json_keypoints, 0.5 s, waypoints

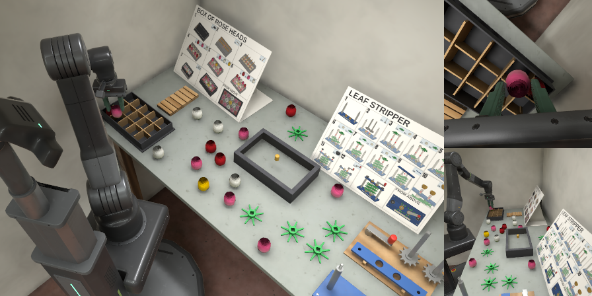R 441 159 87, 0 0 -100, -26 97 0, 40. Base. Camera -513 -497 1151, 62 16 -77, 25 -97 0
{"arm": {"points": [441.6, 159.5, 207.2, 449.0, 130.1, 87.2, 433.5, 188.5, 87.1]}, "base": [0.0, 0.0, 0.000]}

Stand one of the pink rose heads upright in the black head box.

{"arm": {"points": [440.2, 159.6, 174.8, 450.3, 123.5, 54.9, 431.2, 195.5, 54.7]}, "base": [0.1, -0.8, 0.000]}
